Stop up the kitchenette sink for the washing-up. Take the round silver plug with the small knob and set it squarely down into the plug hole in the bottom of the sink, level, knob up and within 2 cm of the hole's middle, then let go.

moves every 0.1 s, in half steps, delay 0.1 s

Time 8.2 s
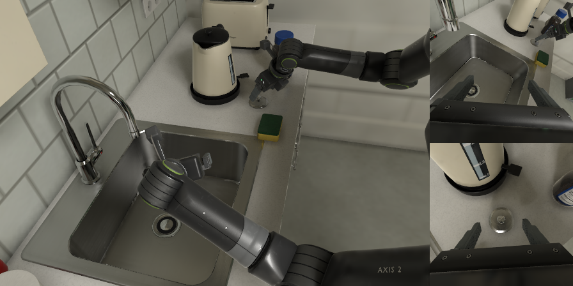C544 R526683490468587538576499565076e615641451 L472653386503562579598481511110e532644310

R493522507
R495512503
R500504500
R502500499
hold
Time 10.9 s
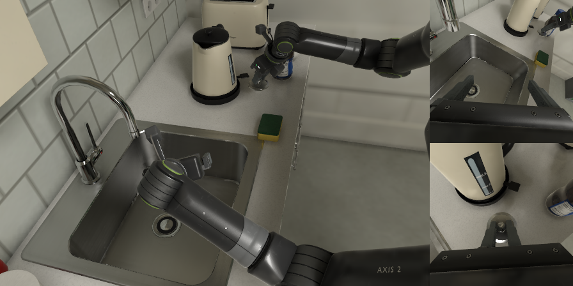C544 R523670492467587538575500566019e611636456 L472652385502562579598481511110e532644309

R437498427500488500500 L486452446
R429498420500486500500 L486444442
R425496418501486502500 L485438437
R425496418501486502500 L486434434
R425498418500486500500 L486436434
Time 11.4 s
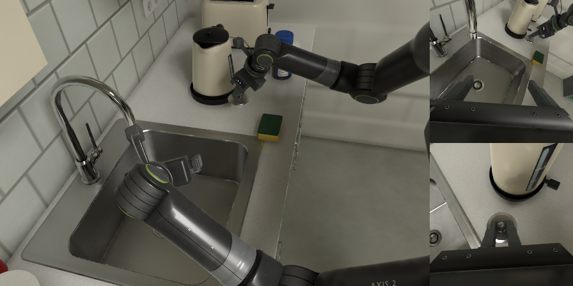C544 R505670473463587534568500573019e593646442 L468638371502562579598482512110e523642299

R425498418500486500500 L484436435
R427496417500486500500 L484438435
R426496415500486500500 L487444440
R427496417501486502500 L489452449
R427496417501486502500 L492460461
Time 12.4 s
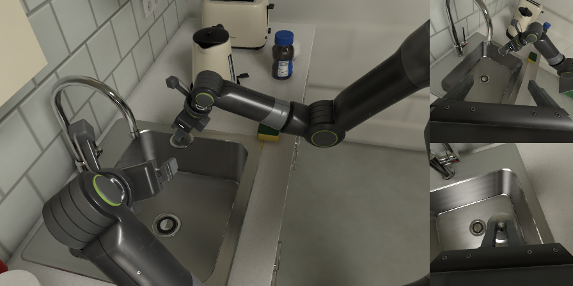C544 R462671428456587523546500589019e556646406 L462615347503562579598481511110e508630278

R468528461498492501500
R486532480500494500500
R498522494
hold
hold
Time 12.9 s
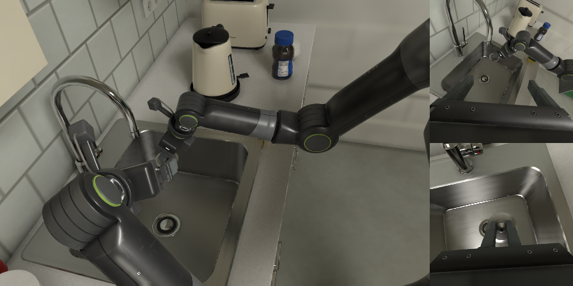C544 R454678418454587520539500592019e551643400 L462615347503562579598481511110e508631278

hold
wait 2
R502498503 L506498501
R503498505 L506496501
hold
hold
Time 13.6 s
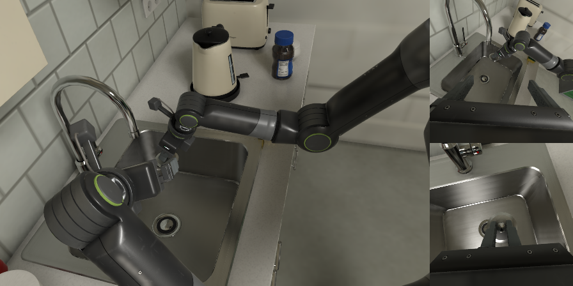C544 R454678419454587520540500592019e551642400 L462615347503562579598481511110e508631278

hold
R504502499 L504502499
R503512500e495510503 L504512499e498512501
R502526499e494524502 L503526500e497528502
R502538499e494536502 L503538500e497538502
R502548499e497538502 L500548500e501544502
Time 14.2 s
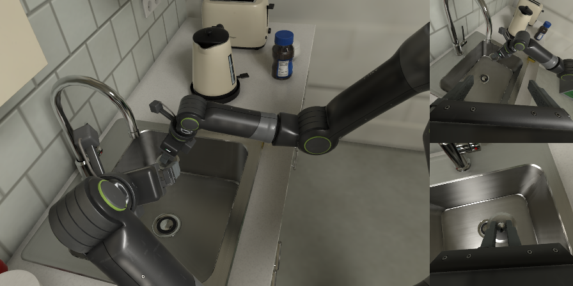C544 R454682419454587520540500592019e551646400 L462619347503562579598481511110e508634278

R503550500e497538502 L503552500e504546502
R504542499e497536502 L504544499e501542502
R504538499e495536503 L504540499e500540503
R503538500e495536503 L503538500e497538502
R503538500e495536503 L503538500e498540504
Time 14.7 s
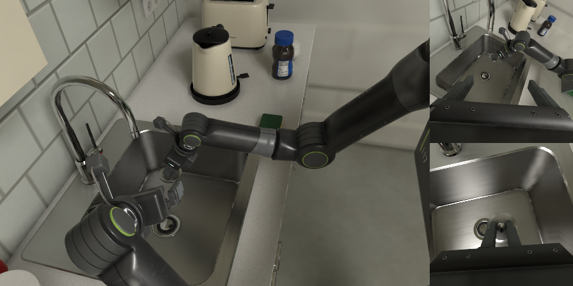C544 R454695419454587520540500592019e552658400 L462632347503561579598481511110e509646278

R503536500e495536503 L503538500e497538502
R503538500e495536503 L503540500e500540503
R502538499e494536502 L503538500e498538501
R502530499e492536503 L503530500e494534502
R503516500e493524505 L503516500e494522502
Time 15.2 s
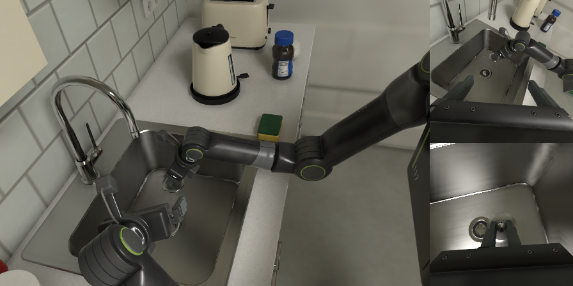C544 R454706419454587520540500592019e552669400 L462643347503561579598481511110e509658278

R503504500
L504498499
hold
hold
hold
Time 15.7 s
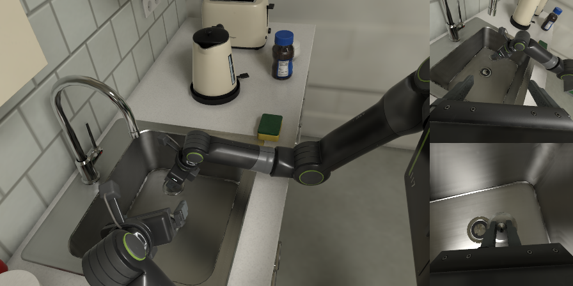C544 R454708419454587520540500592019e551673400 L462645347503562579598481511110e508661278

R498508490
R494518477
R491524470
R489530464
R485538454
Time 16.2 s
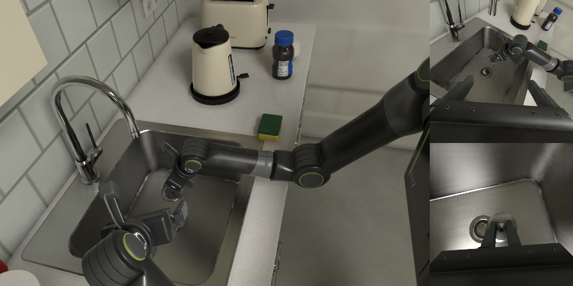C544 R452712415455587520540500592019e550672397 L462645347503562579598481511110e508661278

R483542451500498503500
R484542453
R488542462
R493536473 L503498500
R498534484
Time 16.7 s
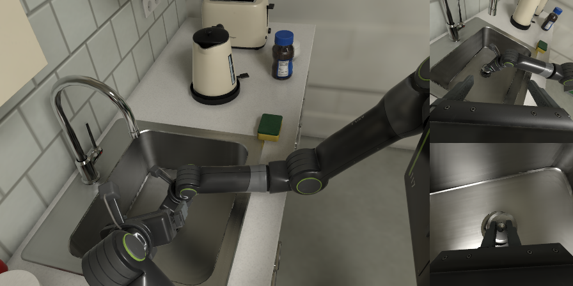C544 R447724402454586520539500592019e546669390 L462645347503562579598481511110e508661278

R500526493
R503520498
R506514501
R506508501
hold
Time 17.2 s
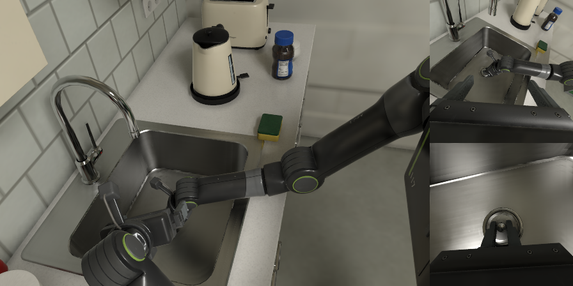C544 R446732400453586519539500592019e544666389 L462645347503562579598481511110e508661278

hold
hold
R503502500499500498517
hold
hold
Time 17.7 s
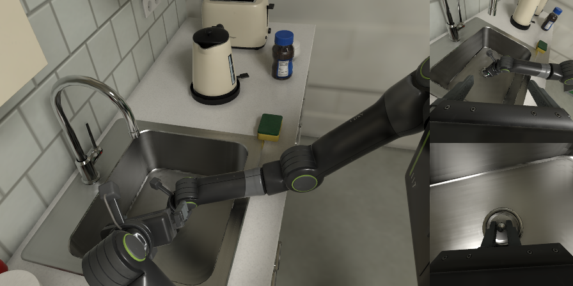C544 R446732400454587520539500592019e543665389 L462645347503562579598481511110e508661278

R506502501
hold
hold
hold
hold
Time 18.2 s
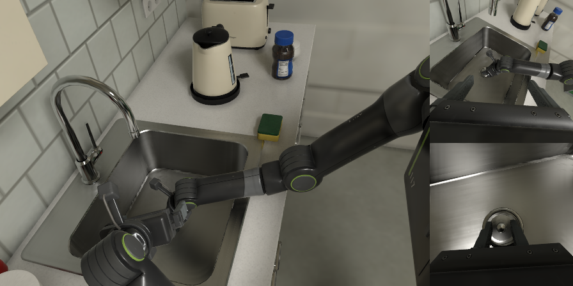C544 R446732400454587519539500592036e543665389 L462645347503562579598481511110e508661278

R506488501500500500514
R504472499
R506452498
R509436499
R515426497
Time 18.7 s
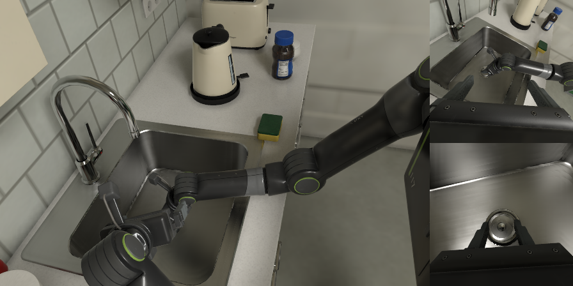C544 R447725400454587519539500592050e545667389 L462646347503562579598481511110e508661278

R523420494
R531418493
R534418493
R536422492
R536426492
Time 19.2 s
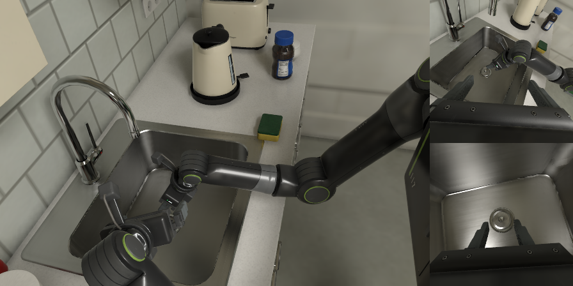C544 R454703398454587519539500592050e550673386 L462645347503561579598481511110e508661278

R530436494
R524448496
R515466497
R507486500
R503496500
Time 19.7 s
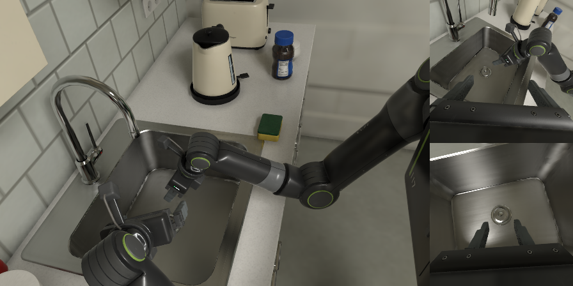C544 R460690397454587519539500592050e552673383 L462645347503562579598481511110e508661278

hold
hold
hold
hold
hold
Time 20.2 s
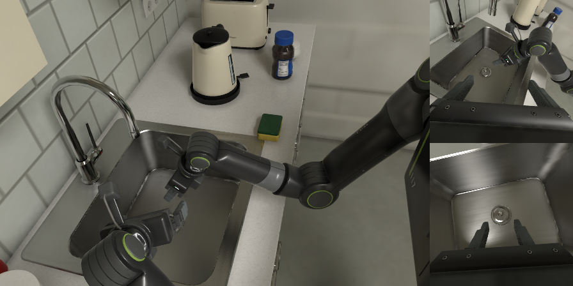C544 R460690397454587519539500592050e551673383 L462645347503562579598481511110e508661278

hold
hold
hold
hold
hold
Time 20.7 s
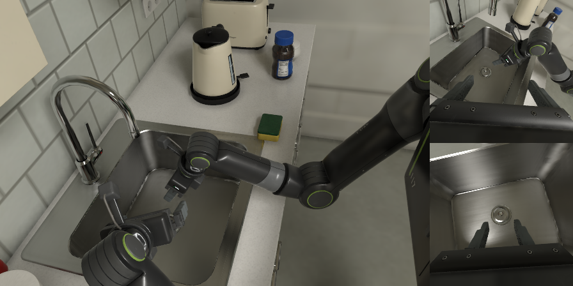C544 R460690397454587519539500592050e551673383 L462645347503562579598481511110e508661278

done
